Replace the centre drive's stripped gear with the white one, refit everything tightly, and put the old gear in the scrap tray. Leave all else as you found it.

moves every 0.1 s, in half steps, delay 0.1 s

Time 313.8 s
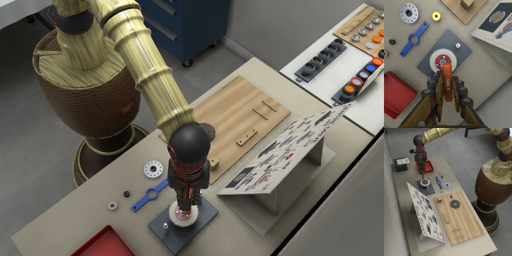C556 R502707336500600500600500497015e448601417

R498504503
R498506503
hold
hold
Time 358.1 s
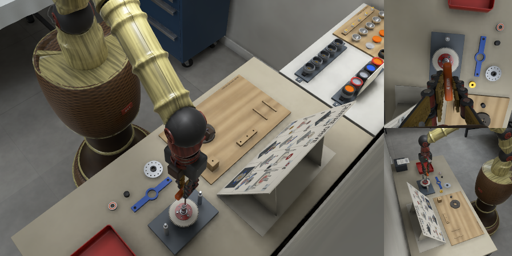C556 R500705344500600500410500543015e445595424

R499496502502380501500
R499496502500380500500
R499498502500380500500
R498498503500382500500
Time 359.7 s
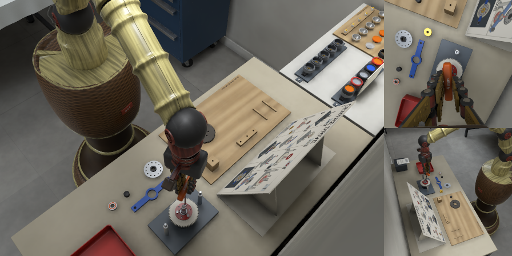C556 R500706344499600500595501469015e445596423

R500502504500470500500
R498506503
R499504502
R499500502500500500500
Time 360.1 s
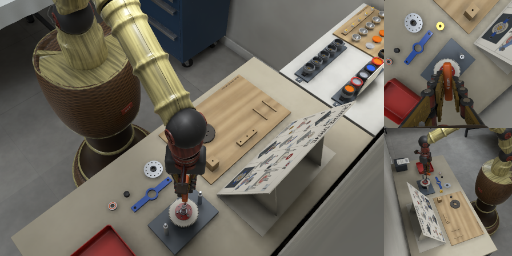C556 R500707344500600500600500497015e445596423

hold
hold
R499500502500550500500
R498500503500598500500
R498500503498624499500
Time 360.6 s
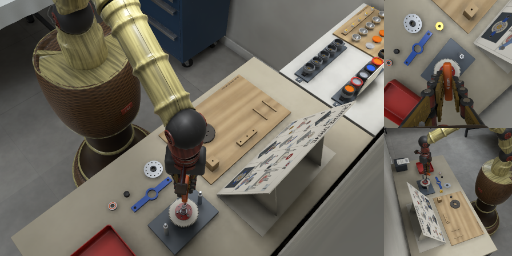C556 R500707344500600500599500486015e445596423

R498500503498626499500
R499500502498628499500
R499500502500628500500
R499500502500628500500
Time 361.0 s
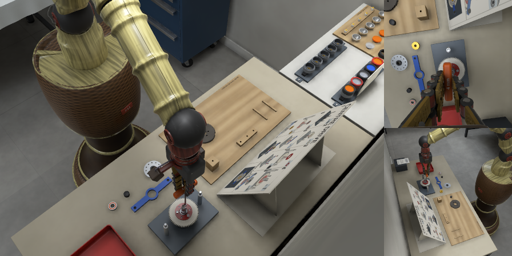C556 R500707344500600500543500410015e445596423

R499500502498628499500
R498500503498628499500
R498500503498626499500
R499500502498626499500
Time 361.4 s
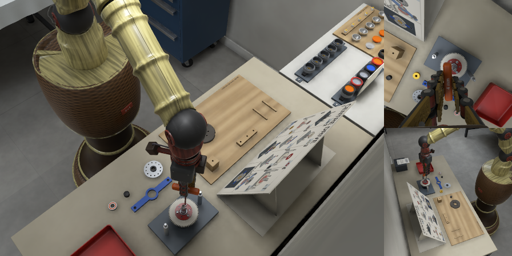C556 R500707344499600500467500405015e445596423

R499500502498628499500
R499500502498628499500
R499500502498628499500
R499500502498628499500
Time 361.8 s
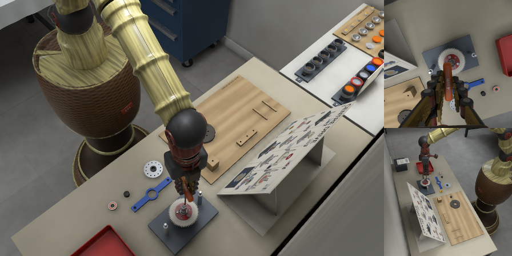C556 R500707344499600500403499476015e445596423

R499500502498628499500
R499500502498626499500
R498500503498626499500
R498500503498628499500
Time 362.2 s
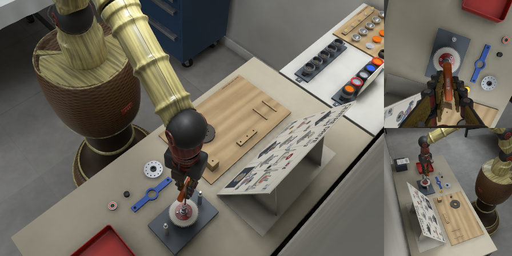C556 R500707344499600500420499560015e446596423

R498500503498628499500
R499500502498628499500
R499500502500628500500
R499500502500628500500
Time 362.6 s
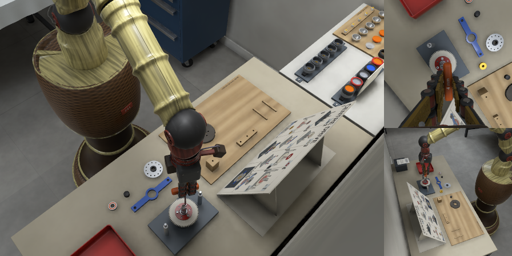C556 R500707344500600500485500599015e445596423

R498500503498620499500
R498500503498578499500
hold
hold
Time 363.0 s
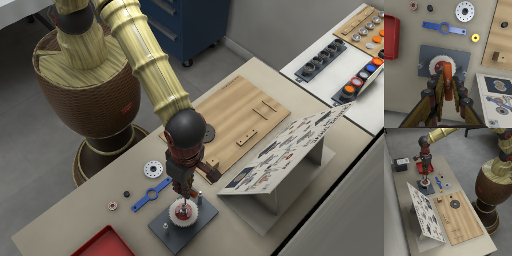C556 R500707344500600500557500582015e445596423

R499498502499502502500
hold
hold
R498490503500492500500
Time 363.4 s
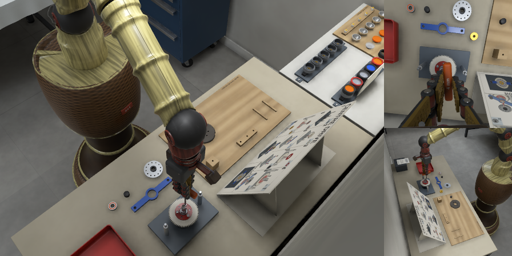C556 R500707344500600500560500580015e445596423

R499484502500476500500
R499484502500438500500
R498490503502404501500
R498496503502384501500
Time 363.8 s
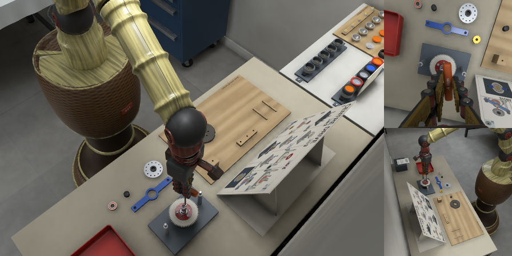C556 R500705344500600500542500591015e445595424

R501496503502380501500
R501498503500380500500
R499496502500382500500
R498496503500382500500
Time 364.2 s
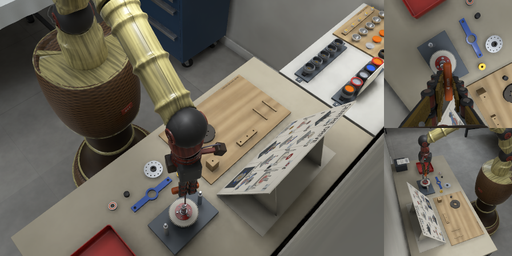C556 R500705344499600500462500592015e445596424

R498496503502380501500
R498498503502380501500
R499498502502380501500
R499496502500380500500
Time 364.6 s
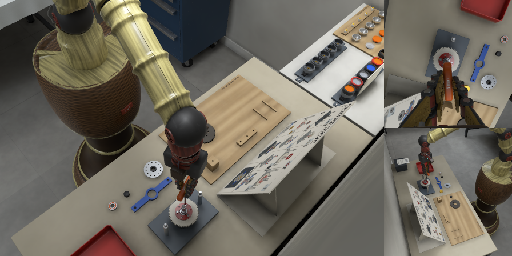C556 R500706344499600500403499523015e445596423

R498496503500380500500
R498496503500382500500
R501496503502382501500
R501496503502380501500
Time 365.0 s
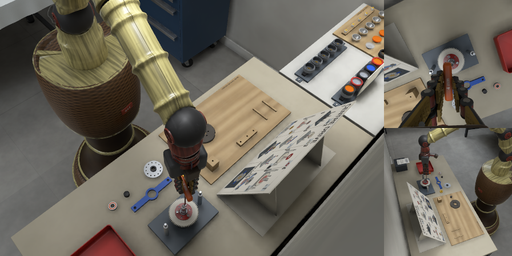C556 R500706344500600500413500451015e445595424

R499498502500380500500
R498498503500380500500
R498496503500380500500
R501496503500380500500
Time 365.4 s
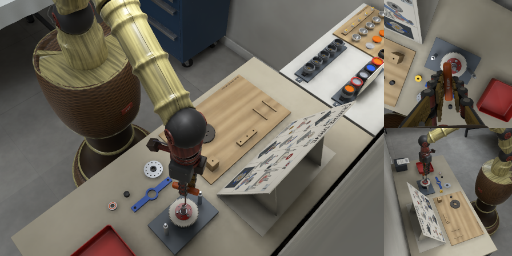C556 R500706344500600500479500402015e445596424

R499496502500380500500
R499498502500380500500
R498496503500380500500
R498496503500382500500
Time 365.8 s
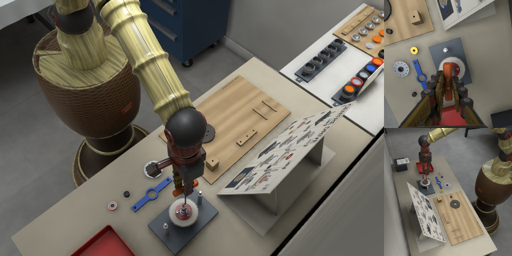C556 R500706344500600500559500420015e445596423

R498496503499386502500
R501498503499410502500
R501500503500440500500
R499502502500470500500
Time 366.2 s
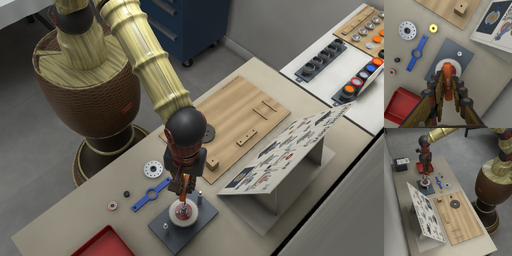C556 R500706344499600499599501488015e445596424

R498504503500488500500
R498504503
hold
hold
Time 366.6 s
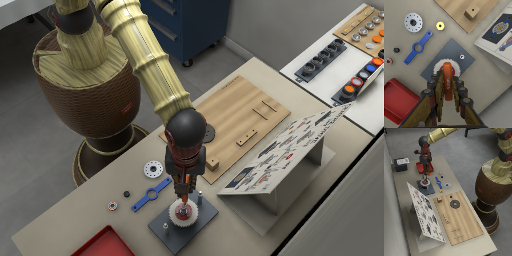C556 R500707344500600500600500497015e445596423

R499500502500550500500
R499500502500600500500
R499500502500624500500
R499500502498626499500
